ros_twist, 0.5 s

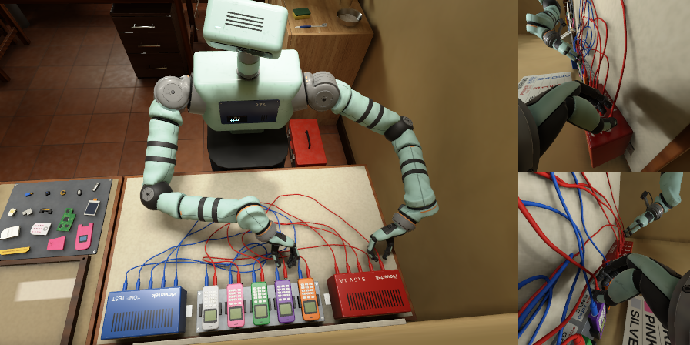R 562 77 51, 68 0 -73, 1 100 1, 17, tips 13 24 105, 20 54 105, 5 54 105. L 564 372 51, 68 0 -73, 1 100 0, 17, tips 13 -24 104, 20 -55 106, 5 -54 105. Base. Camera 740 -46 892, -51 8 -86, 9 100 4

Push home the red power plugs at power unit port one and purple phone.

right_twist: {linear: {x: 0.000, y: 0.002, z: -0.005}, angular: {x: -0.01, y: 0.00, z: 0.00}}
right_gripper: {position: 0.008}
right_thumb: {thumb_x: -0.001, thumb_y: 0.012, thumb_z: 0.000}
right_index: {index_x: 0.000, index_y: -0.008, index_z: 0.000}
right_middle: {middle_x: 0.000, middle_y: -0.010, middle_z: 0.000}
left_twist: {linear: {x: -0.001, y: 0.000, z: -0.006}, angular: {x: 0.00, y: 0.00, z: 0.00}}
left_gripper: {position: 0.009}
left_thumb: {thumb_x: 0.000, thumb_y: -0.007, thumb_z: 0.000}
left_index: {index_x: 0.000, index_y: 0.014, index_z: -0.002}
left_middle: {middle_x: 0.000, middle_y: 0.008, middle_z: 0.000}
cmd_vel: {linear: {x: 0.000, y: 0.000}, angular: {z: 0.000}}
